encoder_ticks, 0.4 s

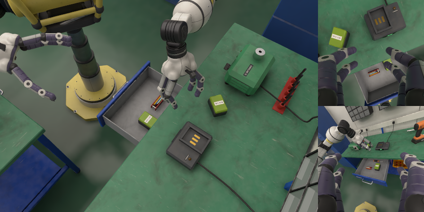R joints 76 52 -42 127 -89 57 -55, 623 -100 524, 43 82 -37, 76 -55 -34, 202, tips 29 -117 235, 29 116 235, -29 116 235, -29 -116 235. L joints 102 48 -85 100 -99 91 -30, 810 383 301, 37 5 -93, 16 -99 1, 102, tips 29 64 235, 29 -63 234, -29 -64 234, -29 63 235. Torso joints 512. Camera 1310 21 1327, -42 20 -88, 38 92 3
2909,2638,1569,3492,1031,2700,1421,202,29,-117,235,29,116,235,-29,116,235,-29,-116,235,3205,2595,1082,3181,923,3084,1704,102,29,64,235,29,-63,234,-29,-64,234,-29,63,235,512

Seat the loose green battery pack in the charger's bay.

2909,2637,1569,3492,1031,2701,1421,202,29,-117,235,29,116,235,-29,116,235,-29,-116,235,3185,2664,1101,3111,940,3035,1462,102,29,64,235,29,-64,234,-29,-64,234,-29,64,235,513
